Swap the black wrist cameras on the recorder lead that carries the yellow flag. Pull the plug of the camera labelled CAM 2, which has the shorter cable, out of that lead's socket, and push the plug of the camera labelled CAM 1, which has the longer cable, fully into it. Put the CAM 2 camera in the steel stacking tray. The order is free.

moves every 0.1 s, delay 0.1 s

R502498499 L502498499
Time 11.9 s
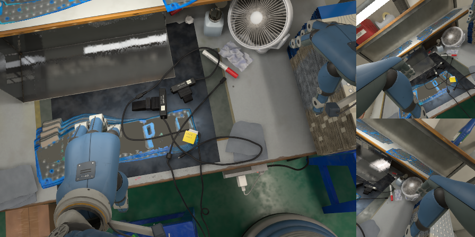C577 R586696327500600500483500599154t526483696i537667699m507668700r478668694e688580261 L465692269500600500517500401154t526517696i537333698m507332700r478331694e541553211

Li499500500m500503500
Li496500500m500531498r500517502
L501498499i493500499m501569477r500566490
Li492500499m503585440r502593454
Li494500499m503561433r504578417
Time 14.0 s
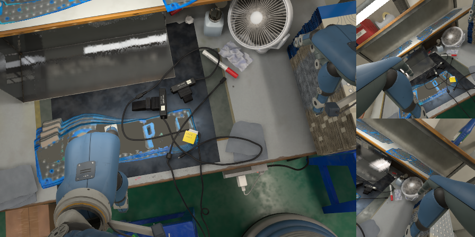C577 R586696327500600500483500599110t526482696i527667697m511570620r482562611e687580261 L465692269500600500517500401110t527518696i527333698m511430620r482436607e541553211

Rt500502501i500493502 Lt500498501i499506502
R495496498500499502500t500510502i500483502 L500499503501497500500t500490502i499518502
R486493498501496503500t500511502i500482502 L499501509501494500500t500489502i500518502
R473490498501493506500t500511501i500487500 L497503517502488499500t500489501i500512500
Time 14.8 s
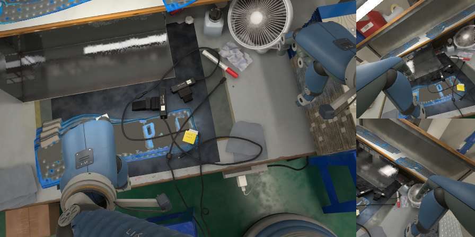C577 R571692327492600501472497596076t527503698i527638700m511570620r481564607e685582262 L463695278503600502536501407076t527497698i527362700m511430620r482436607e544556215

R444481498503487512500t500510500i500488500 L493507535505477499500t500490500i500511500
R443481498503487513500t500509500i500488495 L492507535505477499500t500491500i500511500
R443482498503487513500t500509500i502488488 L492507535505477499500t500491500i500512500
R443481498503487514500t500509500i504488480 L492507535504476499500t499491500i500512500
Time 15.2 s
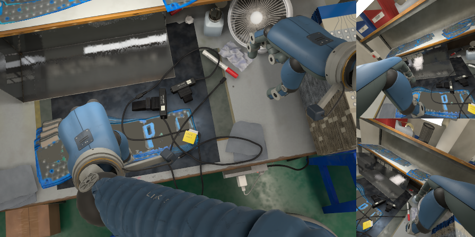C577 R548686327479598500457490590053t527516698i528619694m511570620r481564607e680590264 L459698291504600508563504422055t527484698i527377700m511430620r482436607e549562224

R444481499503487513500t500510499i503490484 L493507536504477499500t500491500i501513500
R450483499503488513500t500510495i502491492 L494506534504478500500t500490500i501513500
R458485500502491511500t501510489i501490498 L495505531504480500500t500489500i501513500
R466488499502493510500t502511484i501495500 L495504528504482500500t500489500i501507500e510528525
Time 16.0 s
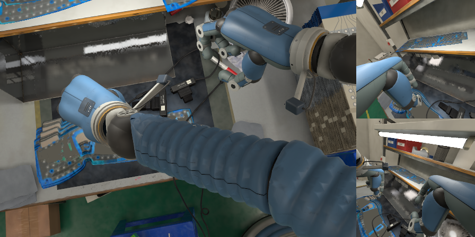C577 R522678327462593497442479578019t529541677i532601679m511570620r481564607e671603266 L454703311503599516590504456017t527458699i529399700m511430620r482436606e557575236

Rt500506500 L500501509501493501500t501489497i502513497m500500496r500500497
Ri500499500 Lt500497499i501503499m499500500r499500500
Rt501507498i501494498m500500497r500501497 Lt500489498i501507498m500500498r500500497
Rt500499500i500499500m499500500r500501500 Lt501485496i502511496m500500495r500500495
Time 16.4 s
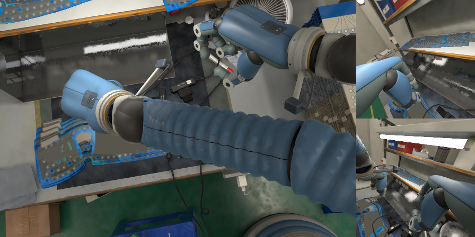C577 R521678327460592497442478578011t529548676i532600678m511570620r481564607e670604266 L454704315502598517593504464004t527449697i530407699m510430618r481436605e566586243

Rt501504498i501495498m500500498r500500498 L501498499t499502501i498493501m500500502r500500501
R502499499t500499501i500503501m500500502r500500501 Li498488503m500500503r500500504
R502500499 L501499499t499511503
R502503498i499504501e493517501 L501502498m500500501e498517505
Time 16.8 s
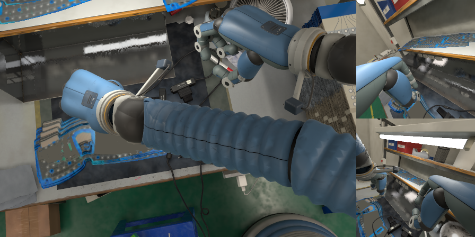C577 R521678327460592497442477578007t530551675i532598678m511570619r481565605e670604266 L454704315502598518593505464006t526448697i529402699m511430619r482436606e566586243

R502509498e493522500 L501508498e498523505
R502516497e493530500 L502516498e498531505
R502523498e494537501 L502523498e498536506
R501528498e494540502 L501529499e496539506
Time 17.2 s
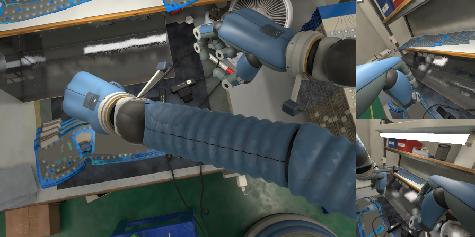C577 R521682327460592497442478578010t530550676i532600678m511570620r481565606e670607266 L454708315502598518593505464009t527450698i529400700m511430620r482435607e567589243

R502531498e494541502 L501531498e495540507
R502529498e494539501 L501529499e495538506
R502527498e494538501 L501526498e496537505
R502523498e494537501 L502523498e497536505
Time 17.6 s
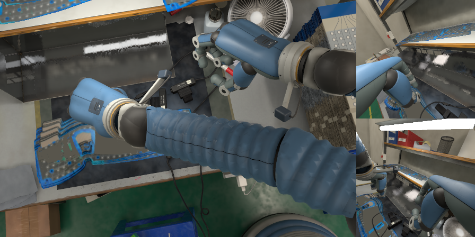C577 R521693327460592497442478578010t530550676i532601678m511570620r481565606e670617266 L454719315502598518593505464009t527450698i529400700m511430620r482435607e566598244

R502523498e494537501 L502523498e498537505
R502522498e494537501 L502523498e498537505
R502524498e494538501 L501525499e498538506
R501523498e494537501 L501524499e498537506
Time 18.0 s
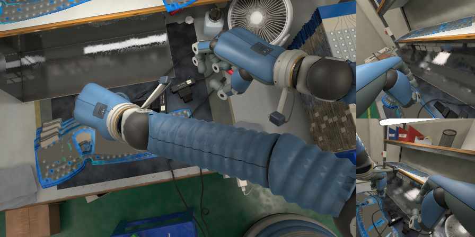C577 R521701327460592497442477578010t530550676i532601678m511570620r481565606e670625266 L454728315502598518593505464009t527450698i529400700m511430620r482435607e566607243

R502523498e494536501 L501522499e498536506
R502523498e494536501 L501522498e498535505
R502524498e494536501 L501522498e498536505
R502522498e494536501 L501522498e498536505
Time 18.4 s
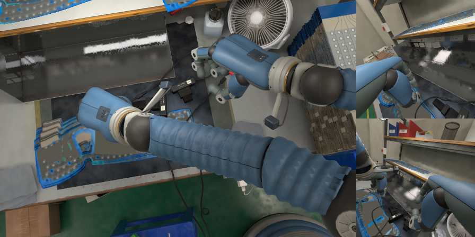C577 R521710327460592497442477578010t530550676i532601678m511570620r481565606e670634266 L454736315502598518593505464009t527450698i529400700m511430620r482435607e566615244

R502522498e494536501 L501523499e498536505
R502523498e494536501 L501523499e498536505
R502523498e494536501 L501523498e498536505
R501523499e494536501 L501523498e498536505
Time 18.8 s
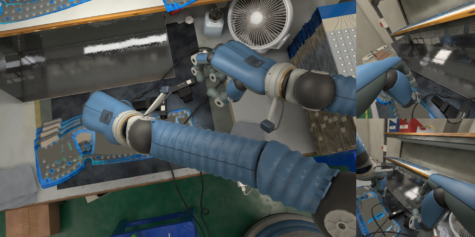C577 R521718327460592497442477578010t530550676i532601678m511570620r481565606e670642266 L454744315502598518593505464009t527450698i529400700m511430620r482435607e566624244

R501520498e494535501 L501520498e499534504
R502515498e495532500 L502515498e500532504
R502508498 Le500524504
L501501498
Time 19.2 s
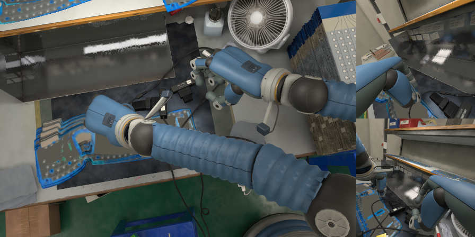C577 R521725327460592497442477578010t530550676i532601678m511570620r481565606e670650266 L454752315502598518593505464009t527450698i529400700m511430620r482435607e566632243

hold
hold
hold
hold
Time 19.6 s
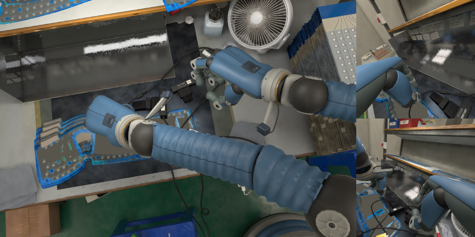C577 R521725327460592497442477578010t530550676i532601678m511570620r481565606e670652266 L454752315502598518593505464009t527450698i529400700m511430620r482435607e567633243

hold
L503507504501499500500
L505516508
L506524511501498500500
L505524509
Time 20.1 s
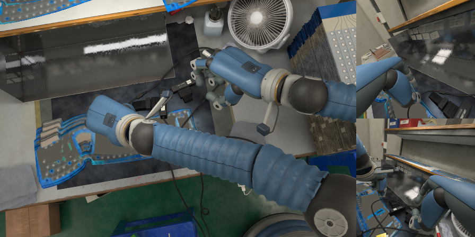C577 R521725327460592497442477578010t530550676i532601678m511570620r481565606e670652266 L454754316502598518593505464009t527450698i529400700m511430620r482435607e566635244

L504520505
L503515502
L502510499
hold
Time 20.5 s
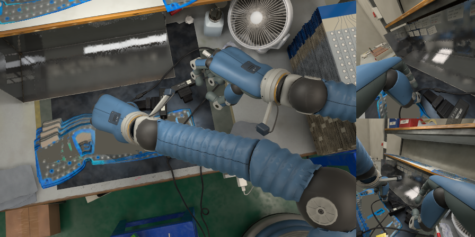C577 R521725327460592497442477578010t530550676i532601678m511570620r481565606e670652266 L455762319501598518594505466009t527450698i529400700m511430620r482435607e566641247

hold
Lt499496500i500504500
Lt499495500
Li500505500
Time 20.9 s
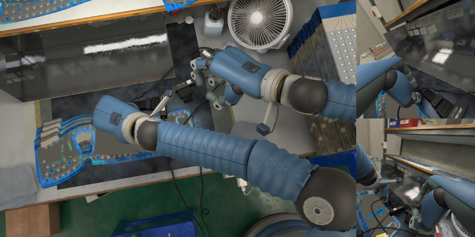C577 R521725327460592497442477578010t530550676i532601678m511570620r481565606e670652266 L455763319501598519594505466008t527449698i529401700m511430620r482435607e566641247

L500499498500500501500t500496500i501505500
Lt500496500i501505500
Lt500496500i501505500
Lt499495500i500505500
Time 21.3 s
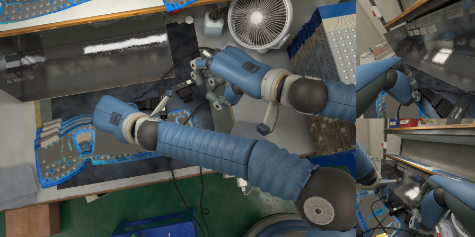C577 R521725327460592497442477578010t530550676i532601678m511570620r481565606e670652266 L455763319501598518594505466000t527445698i530407700m510430620r482435607e566642247

Lt499495500i500505500
Lt499494500i500505500
Lt500494500i501506500
Lt500492499i501507499
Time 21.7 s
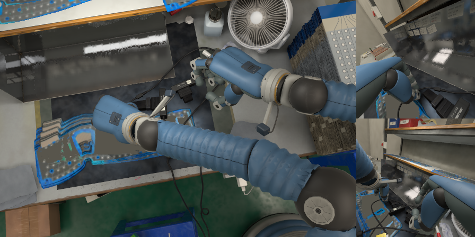C577 R521725327460592497442477578010t530550676i532601678m511570620r481565606e670652266 L455763319501598518594506466000t527442699i530412701m510430620r482435607e566642247

Lt500495498i501504499
Lt500488496i501510497m500500498r500500498
Lt501481494i503516495m500501495r500500495
Lt501477493i503520493m500501495
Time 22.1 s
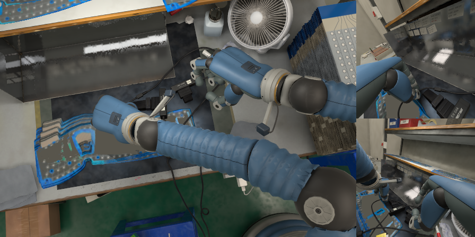C577 R521725327460592497442477578010t530550676i532601678m511570620r481565606e670652266 L455763319501598518594506466000t527442699i530414701m510430619r482435606e566642247

Lm500500495r500500495
Lm500500495r500500495
Lm501500495
Lm501500495r500499496
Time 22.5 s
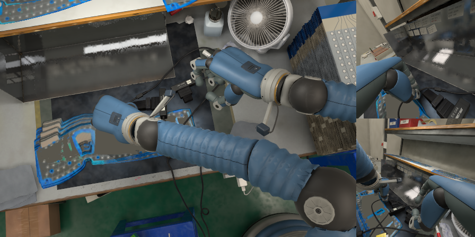C577 R521725327460592497442477578010t530550676i532601678m511570620r481565606e670652266 L455763319501598518594506466000t527442699i530415701m510430612r482435599e566642247

Lm500500495r500499496
Lm500500495r500499496
L502495500m500500495r500499496
L501486503m500499496
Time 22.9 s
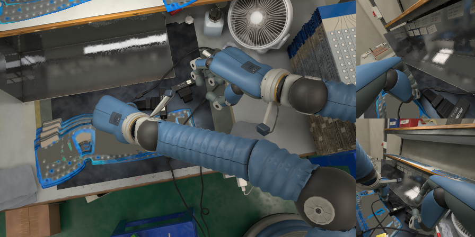C577 R521725327460592497442477578010t530550676i532601678m511570620r481565606e670652266 L455763319501598518594506466000t527442699i530415701m511430606r482434594e566642247

L502475506500501500500m500498497r500498497
L503465508501503499500
L507459507502506499500t501482495i503514496r500498498e494484492
L512454507504511498500t500484495i502512496
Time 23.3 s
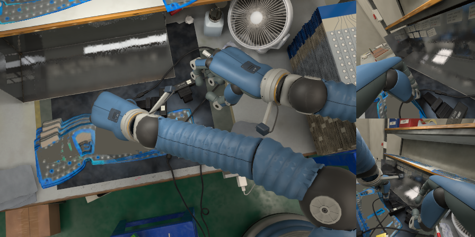C577 R521725327460592497442477578010t530550676i532601678m511570620r481565606e670652266 L456756321502598519593505464000t527442699i530415701m511428601r482432590e568639246

L517453504505516497500t500486496i501510497
L523455499506519495500t500485496i501511497
L526463492507522494500t500484495i502513496
L527473487508523494500t501481495i503514496
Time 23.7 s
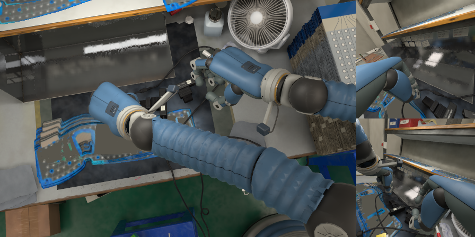C577 R521725327460592497442477578010t530550676i532601678m511570620r481565606e670652266 L460743323506597522587505451000t527442700i530415701m511428601r482431589e563625238

L527484482508523494500t501479494i503515495
L528491478508523493500t501477493i503517494
L529496475508523493500t501477492i503519493
L529498473508524493500
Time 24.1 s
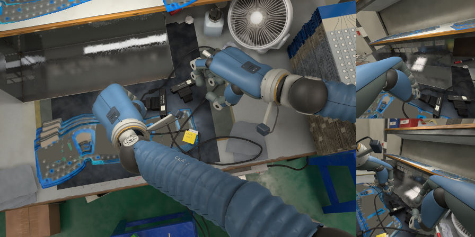C577 R521725327460592497442477578010t530550676i532601678m511570620r481565606e670652266 L470736319518595527572506431000t527441700i531415701m511428601r482431589e549610224

L530499472508524493500
L530500472508524493500i502520493
L529500473507522493500
L527500475506521493500
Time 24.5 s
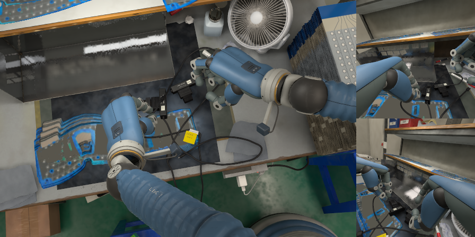C577 R521725327460592497442477578010t530550676i532601678m511570620r481565606e670652266 L480736310531591529552509415000t528441699i532415701m511428601r482431589e537606215

L524500478505518494500t501477493
L519499483504515495500
L513499488503510496500
hold
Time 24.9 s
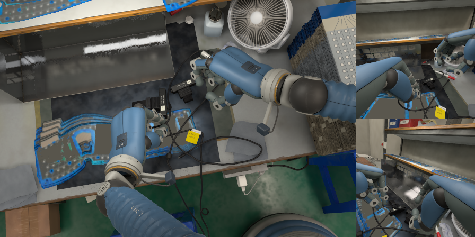C577 R521725327460592497442477578010t530550676i532601678m511570620r481565606e670652266 L488736303541587527533513407000t527441700i531415701m511428601r482431589e527606209

hold
Lt500482495i502514496
Lt500486496i501510497
hold
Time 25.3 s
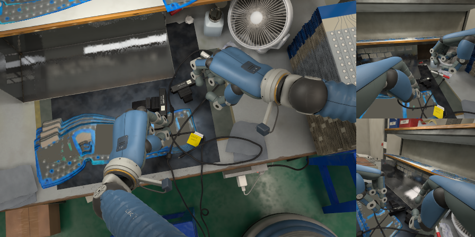C577 R521725327460592497442477578010t530550676i532601678m511570620r481565606e670652266 L490736302544586526529514405000t527442700i531415701m511428601r482431589e524607208

hold
hold
L502497499
L502496498
hold
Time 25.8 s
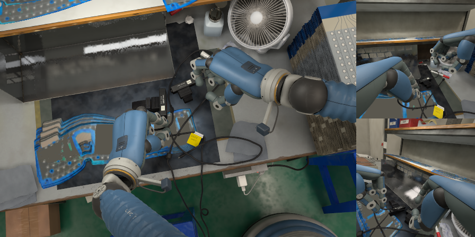C577 R521725327460592497442477578010t530550676i532601678m511570620r481565606e670652266 L490736301545586526529514405000t527442700i530415701m511428601r482431589e524607208

hold
L502498499
hold
hold
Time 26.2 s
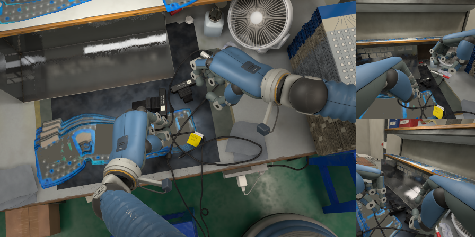C577 R521725327460592497442477578010t530550676i532601678m511570620r481565606e670652266 L490736301545586526529514405000t527442700i530415701m511428601r482431589e525606208

hold
Rt500499500i500501500 L506488497
L513479496
L523471497
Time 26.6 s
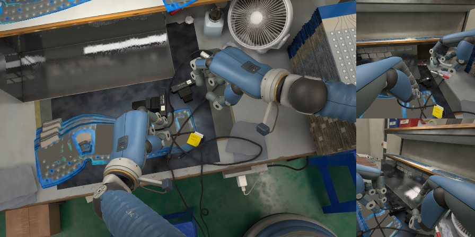C577 R521725327460592497442477578010t530549676i532601678m511570620r481565606e670652266 L491735301545585526529514405000t527442700i530415701m511428601r482431589e525606208

L532472500t500484495i502511496r500500501
L541479504t500482495i502513496
L545488506t501481494i503516495
L547495507t501480494i503518494
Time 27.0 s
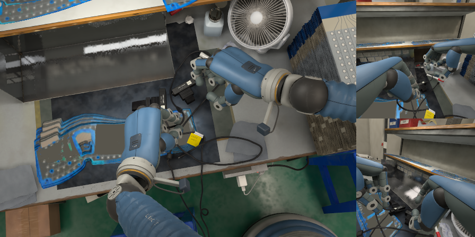C577 R521725327460592497442478578011t530549676i532601678m511570620r481565606e670652266 L501726301544586527530514406000t527441700i530415701m511428601r481431590e534599205

L545499507t501477493i503518494
L532508504i503519493
L516519501500502499500
L495528497
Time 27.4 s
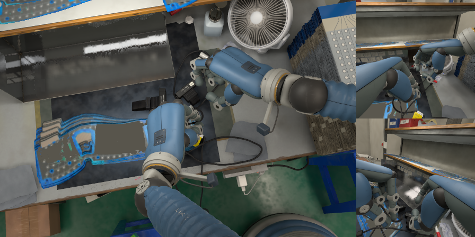C577 R521725327460592497442478578011t530549676i532601678m511570620r481565606e670653266 L514727304544586526530514406000t527441700i530415701m511428601r481431590e543596205

R500500498 L482528495
R497507498500498501500 L473522492
R493514497500496502500 L469513490
R489522496500494503500 L467508489
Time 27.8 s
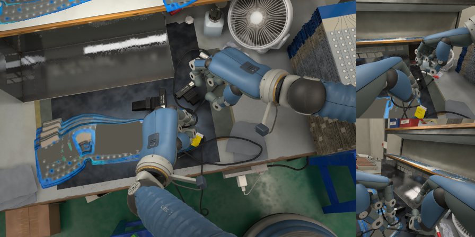C577 R520727327460592497441477578011t530549676i532601678m511570620r481565606e670653266 L509737302546585525528513405000t527440700i530414701m511428601r481431590e536602209

R486527496500494503500 L466505489
R484530495501493504500 L470505490500499501500
R484531495501493504500 L475503491
R486526496501494504500 L485501494
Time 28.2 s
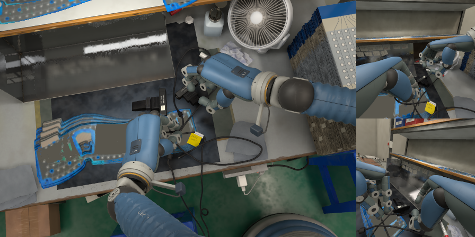C577 R515736326458591493436476573011t530549676i532601678m511570620r481565606e667663268 L497740299545585526528513405000t527440700i530414701m511428601r481431590e527606209

R490520496500496503500
R495510498
Lt501482494i503515495r500500499
R501499498 L501498499t500487496i502511497
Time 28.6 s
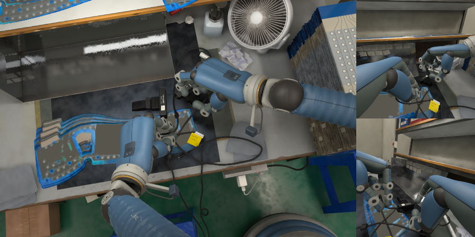C577 R510743325456589491433474569011t530549676i532601678m511570620r481565606e664674268 L494740298545586526529514405000t527441700i530414701m511428601r481431590e525607209

R502498498501500501500
hold
R502498498
hold
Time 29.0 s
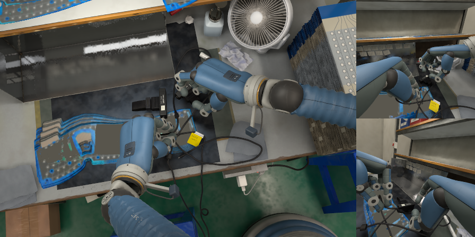C577 R510743325456589492433473569011t530549676i532601678m511570620r481565606e664674269 L494740298545586526529514405000t527441700i531415701m511428601r481431589e525607209

hold
hold
R502496497
R503496496
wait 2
